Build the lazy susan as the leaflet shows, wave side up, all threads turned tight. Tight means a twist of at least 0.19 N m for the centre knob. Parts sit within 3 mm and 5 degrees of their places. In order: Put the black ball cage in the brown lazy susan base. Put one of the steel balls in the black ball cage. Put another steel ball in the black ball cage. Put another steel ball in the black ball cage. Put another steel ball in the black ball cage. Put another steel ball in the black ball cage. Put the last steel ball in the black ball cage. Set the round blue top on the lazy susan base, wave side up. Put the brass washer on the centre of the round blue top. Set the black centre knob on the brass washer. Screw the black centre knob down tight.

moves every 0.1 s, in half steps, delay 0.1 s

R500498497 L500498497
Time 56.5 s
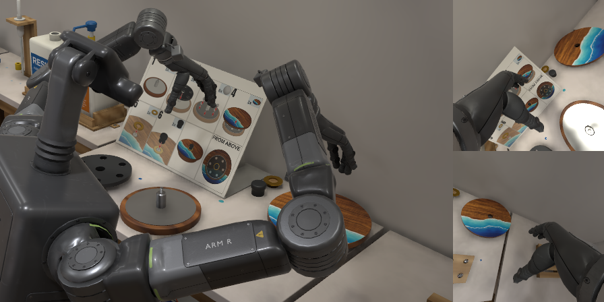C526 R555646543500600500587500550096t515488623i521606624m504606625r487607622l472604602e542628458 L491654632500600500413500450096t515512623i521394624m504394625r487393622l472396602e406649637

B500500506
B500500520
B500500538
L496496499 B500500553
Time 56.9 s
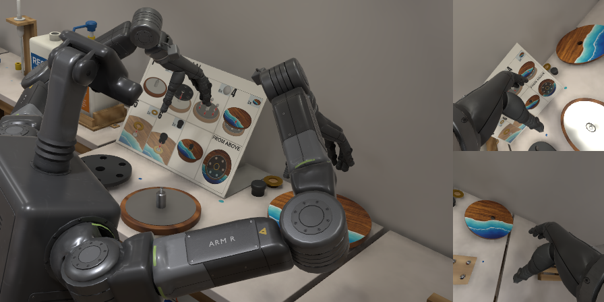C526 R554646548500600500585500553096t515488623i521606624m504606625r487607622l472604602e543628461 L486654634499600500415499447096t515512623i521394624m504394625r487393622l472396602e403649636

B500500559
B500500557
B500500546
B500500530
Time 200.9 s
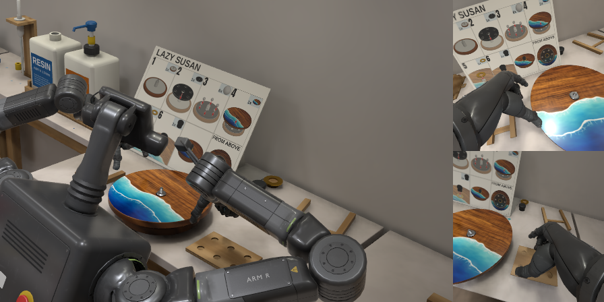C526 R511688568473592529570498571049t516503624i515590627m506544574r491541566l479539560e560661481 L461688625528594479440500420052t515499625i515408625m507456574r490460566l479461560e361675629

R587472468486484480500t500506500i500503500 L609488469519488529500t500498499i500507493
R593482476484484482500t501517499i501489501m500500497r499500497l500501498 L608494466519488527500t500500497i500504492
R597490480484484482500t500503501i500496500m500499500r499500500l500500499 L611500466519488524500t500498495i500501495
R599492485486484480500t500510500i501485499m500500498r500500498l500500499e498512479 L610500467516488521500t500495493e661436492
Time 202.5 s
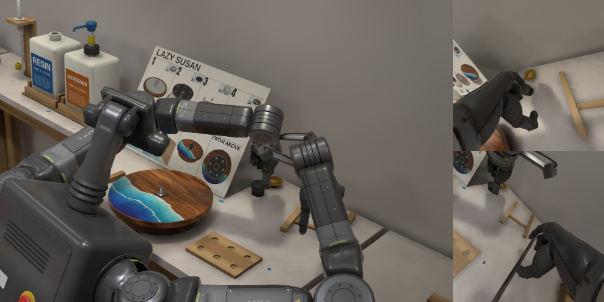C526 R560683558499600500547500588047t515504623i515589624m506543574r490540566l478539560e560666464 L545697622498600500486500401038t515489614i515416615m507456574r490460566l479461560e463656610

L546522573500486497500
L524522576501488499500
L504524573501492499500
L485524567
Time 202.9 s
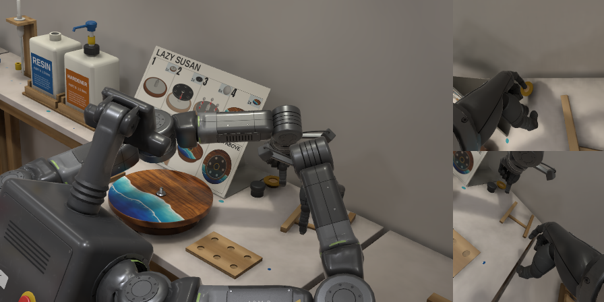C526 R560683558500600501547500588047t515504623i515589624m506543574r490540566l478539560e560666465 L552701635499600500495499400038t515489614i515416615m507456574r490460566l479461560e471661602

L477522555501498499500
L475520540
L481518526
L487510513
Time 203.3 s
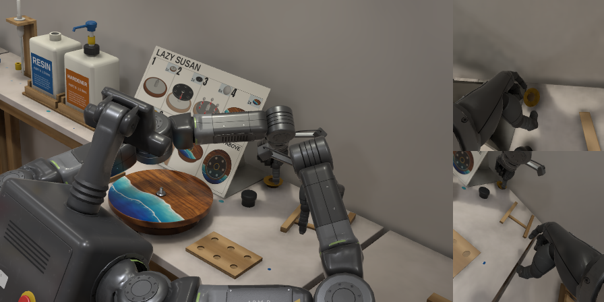C526 R559683558500600501547500588047t515504623i515589624m506543574r490540566l478539560e560666465 L548706645499600500496500400038t515489614i515416615m507456574r490460566l479461560e469665606

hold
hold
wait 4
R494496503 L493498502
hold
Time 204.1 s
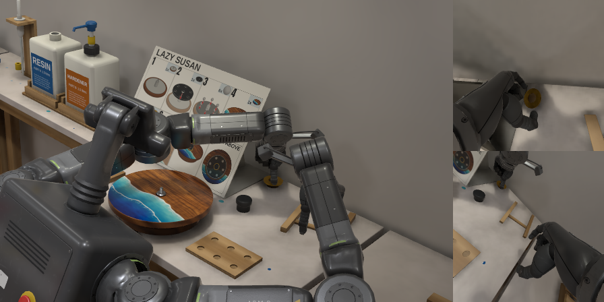C526 R559683558499600501547500588047t515504623i515589624m506543574r490540566l478539560e560666464 L547707646499600500496500400038t515489614i515416615m507456574r490460566l479461560e467666608

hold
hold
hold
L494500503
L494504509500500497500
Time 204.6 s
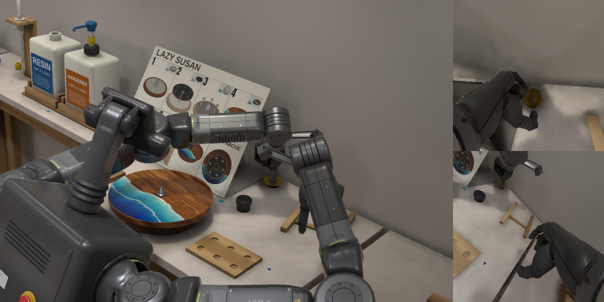C526 R559683558499600501547500588047t515504623i515589624m506543574r490540566l478539560e560666465 L547707647499600500496500400038t515489614i515416615m507456574r490460566l479461560e467666609

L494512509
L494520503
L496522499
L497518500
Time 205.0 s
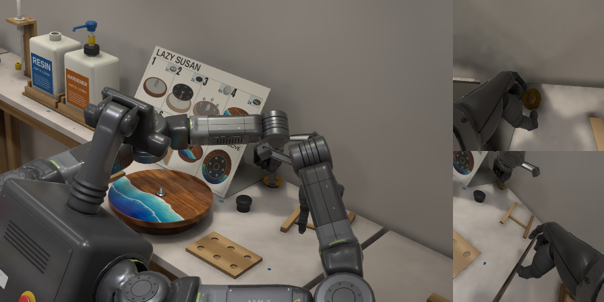C526 R559683558499600501547500588047t515504623i515589624m506543574r490540566l478539560e560666465 L547711648500600500496500400038t515489614i515416615m507456574r490460566l479461560e466667611

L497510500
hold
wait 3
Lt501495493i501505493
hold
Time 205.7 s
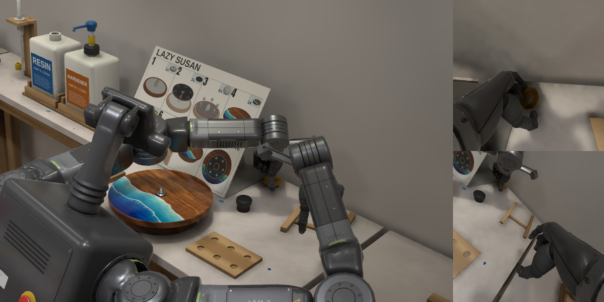C526 R559683558499600501547500588047t515504623i515589624m506543574r490540566l478539560e560666465 L547713648500600500496500400038t515489614i515417615m507456574r490460566l479461560e466668611

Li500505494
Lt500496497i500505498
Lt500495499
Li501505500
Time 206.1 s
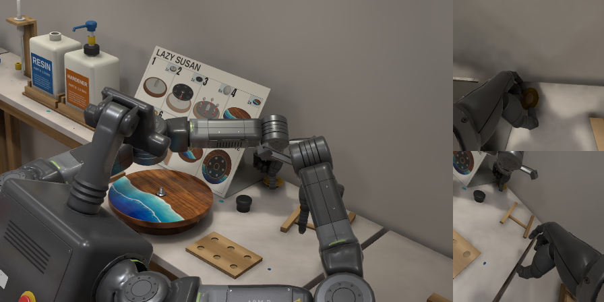C526 R559683558499600501547500588047t515504623i515589624m506543574r490540566l478539560e560666465 L547713648500600500496500400028t516483607i516423608m507456574r490460566l479461560e466668611

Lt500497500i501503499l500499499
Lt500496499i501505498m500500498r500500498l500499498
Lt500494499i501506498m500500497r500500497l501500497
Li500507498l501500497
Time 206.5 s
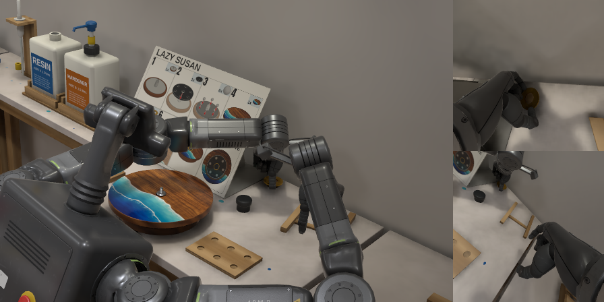C526 R559683558499600501547500588047t515504623i515589624m506543574r490540566l478539560e560666465 L547713648500600500496500400028t516483607i516423608m507456572r490460564l479461558e466668611

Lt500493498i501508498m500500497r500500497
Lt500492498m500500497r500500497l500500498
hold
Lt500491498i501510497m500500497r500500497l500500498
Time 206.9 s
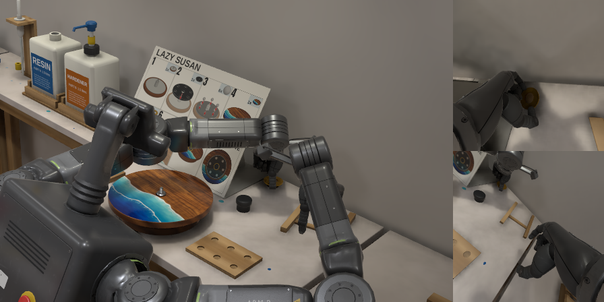C526 R559683558499600501547500588047t515504623i515589624m506543574r490540566l478539560e560666465 L547713648500600500496500400027t517482607i516423608m507456569r490460561l479461556e466668611

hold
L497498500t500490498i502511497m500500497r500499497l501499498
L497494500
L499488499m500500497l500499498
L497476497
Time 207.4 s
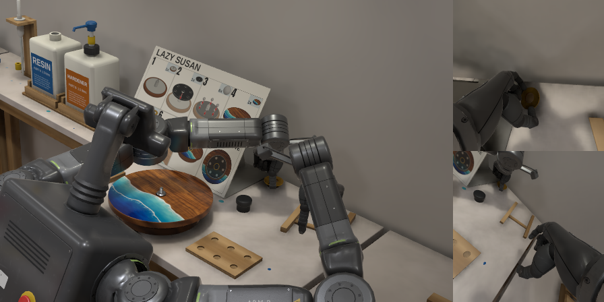C526 R559683558499600501547500588047t515504623i515589624m506543574r490540566l478539560e560666465 L547712648500600500496500400026t517482607i516424608m507456565r491459558l479460553e466668611

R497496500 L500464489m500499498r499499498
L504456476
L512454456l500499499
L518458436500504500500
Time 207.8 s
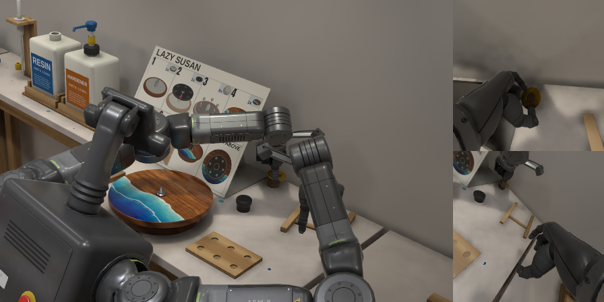C526 R559682558500600501547500588047t515504623i515589624m506543574r490540566l478539560e560666465 L548705645500600500496500400027t516482607i517424608m507455563r490459556l479459552e467666609

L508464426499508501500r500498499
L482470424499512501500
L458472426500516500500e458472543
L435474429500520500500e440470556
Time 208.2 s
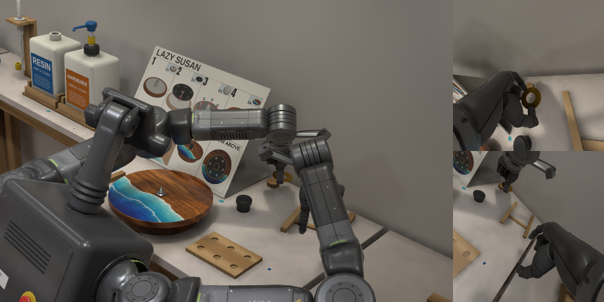C526 R559683558499600501547500588047t515504623i515589624m506543574r490540566l478539560e560666465 L549698630500600500489500401027t516482607i517424608m507455563r490457556l478458551e467661607

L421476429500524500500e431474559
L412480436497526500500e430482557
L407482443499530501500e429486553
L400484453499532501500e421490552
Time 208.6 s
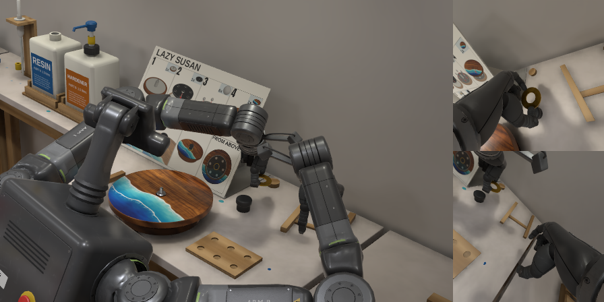C526 R559683558499600501547500588047t515504623i515589624m506543574r490540566l478539560e560666465 L531694614500600501470501405027t516482607i517424608m507455563r490457556l478458551e450654621

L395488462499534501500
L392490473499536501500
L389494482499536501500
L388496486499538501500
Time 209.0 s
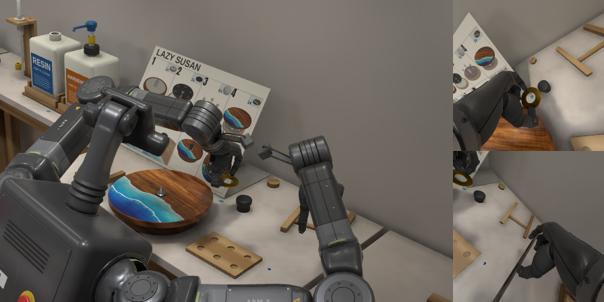C526 R559682558499600501547500588047t515504623i515589624m506543574r490540566l478539560e560666465 L512692608500600501450501414027t516482607i517424608m507455563r490457556l478458551e436654629

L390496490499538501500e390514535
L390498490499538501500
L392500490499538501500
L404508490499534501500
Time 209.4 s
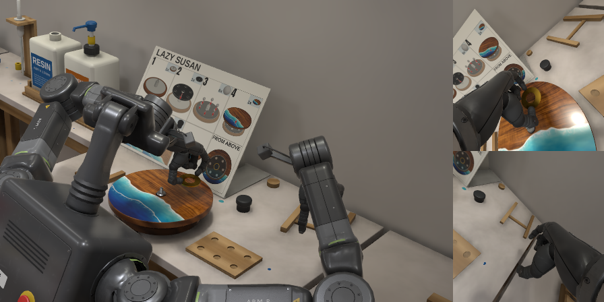C526 R559683558499600501547500588047t515504623i515589624m506543574r490540566l478539560e560666465 L490692606501600501429501430027t516482607i517424608m507455563r490457556l478458551e413657636

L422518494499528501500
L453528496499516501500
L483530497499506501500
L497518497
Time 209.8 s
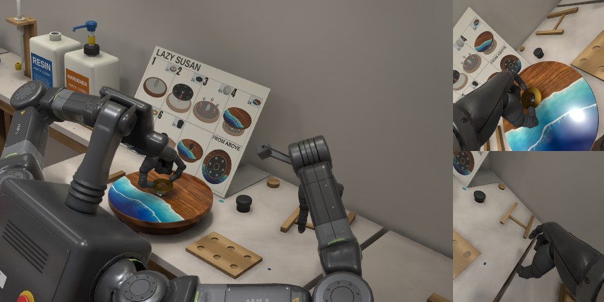C526 R559682558500600501547500588047t515504623i515589624m506543574r490540566l478539560e560666465 L476696604500600500418500443027t516482607i517424608m507455563r490457556l478458551e395664638

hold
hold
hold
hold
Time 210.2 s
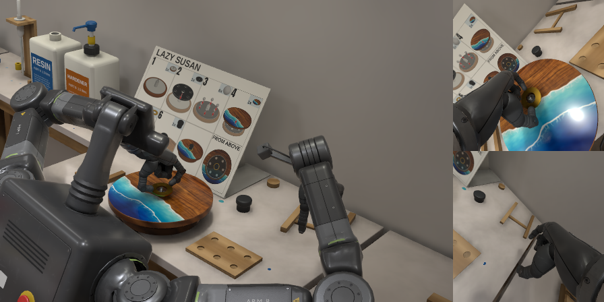C526 R559682558500600501547500588047t515504623i515589624m506543574r490540566l478539560e560666465 L476698604500600500418500443027t516482607i517424608m507455563r490457556l478458551e395665639

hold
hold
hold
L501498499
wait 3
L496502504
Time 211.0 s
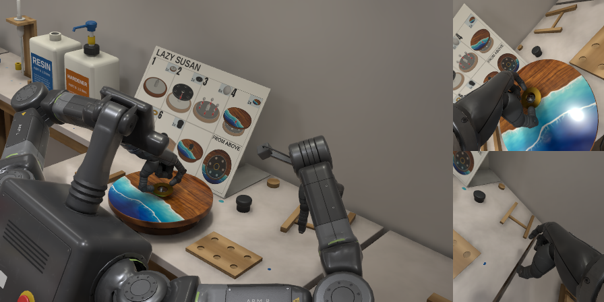C526 R559683558500600501547500588047t515504623i515589624m506543574r490540566l478539560e560666465 L477698604500600500418500443027t516482607i517424608m507455563r490457556l478458551e395665639

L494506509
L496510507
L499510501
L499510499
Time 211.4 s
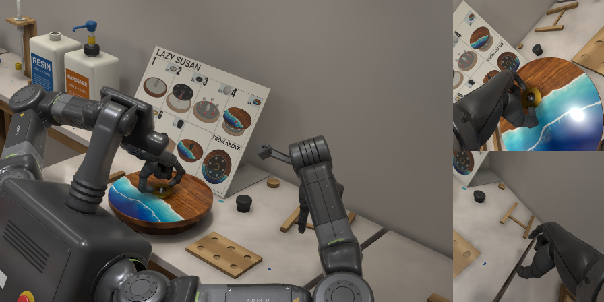C526 R559682558500600501547500588047t515504623i515589624m506543574r490540566l478539560e560666465 L476700606500600500418500443027t516482607i517424608m507455563r490457556l478458551e394666639

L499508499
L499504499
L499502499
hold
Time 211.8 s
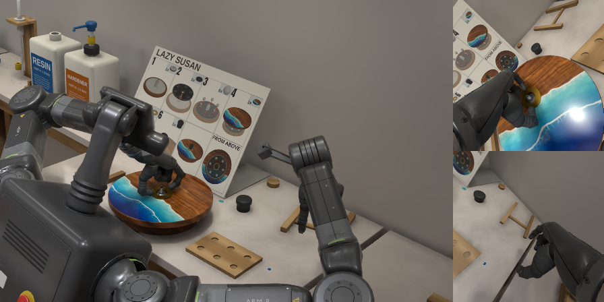C526 R559682558500600501547500588047t515504623i515589624m506543574r490540566l478539560e560666465 L476701606500600500418500443027t516482607i517424608m507455563r490457556l478458551e394667639

hold
hold
Lt501495499i501505499
L499498499500498500500t500500501i500501500
L499496499t500501500i500499500
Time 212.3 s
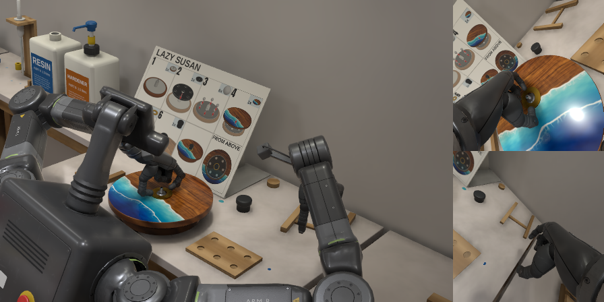C526 R559683558500600501547500588047t515504623i515589624m506543574r490540566l478539560e560666465 L476702606500600500418500443027t516482607i517424608m507455563r490457556l478458551e394667639

L499492499500500500500t499502501i500498500
L499482499t500503501i500497500
L499468499t499505504i499495504m500501504r500501502l501502502e497480497
L499450499m500502507r500502506l501502505
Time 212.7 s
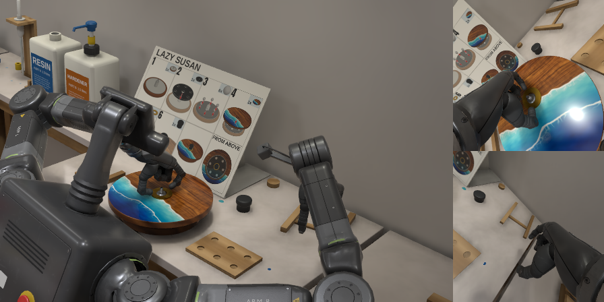C526 R559683558500600501547500588047t515504623i515589624m506543574r490540566l478539560e560666465 L476700606500600500418499442029t516483608i517423608m507455563r490457556l478458551e394667639

L499438499t499503502m500502508r500502504l500501504
L499440499m500500506r500503504l500501503
L499452499m500499504r500501505l500500502
L499474499500502500500
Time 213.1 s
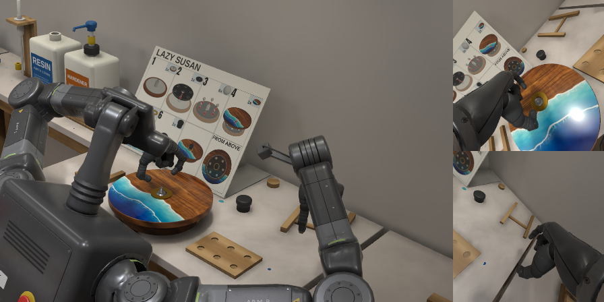C526 R559682558500600501547500588047t515504623i515589624m506543574r490540566l478539560e560666465 L476688605500600500418500442035t515487611i516419612m507457572r490460561l478461556e395660637

L499490499m499500502l500500502
Lr500500502
Ll500500502
Lr500500501
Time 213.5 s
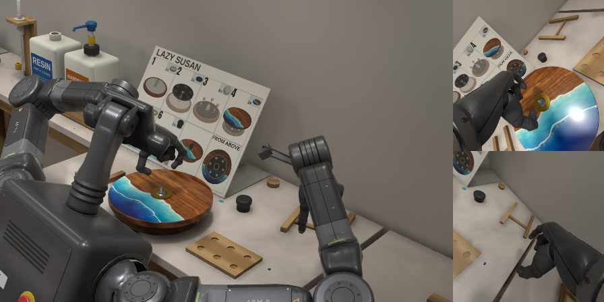C526 R559683558500600501547500588047t515504623i515589624m506543574r490540566l478539560e560666465 L476686605500600500418500443035t515488611i516419612m506456574r490460566l478461558e395660637

hold
Ll501500501
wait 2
Lt500501501i500499502m500500501
Lt501505507i501494508m500499512
Lt502512511i503485512m499486535
Lt501519511i504480510m499463547
Lt498519506i507484504m501442538
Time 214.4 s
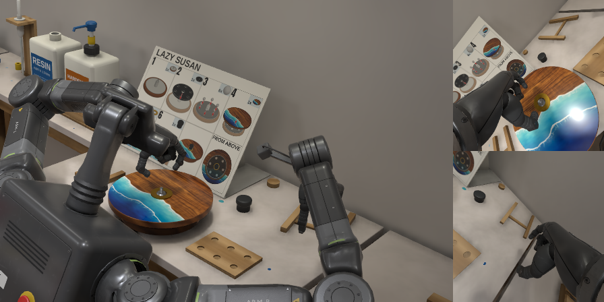C526 R559682558500600501547500588047t515504623i515589624m506543574r490540566l478539560e560666465 L476686605500600500418500443044t516493617i516411620m506456588r490460566l479461559e395660637

Lt502513501i506492500m501455517
Lt499505499m502472502
Lt500502499m501488499
Lt498501500
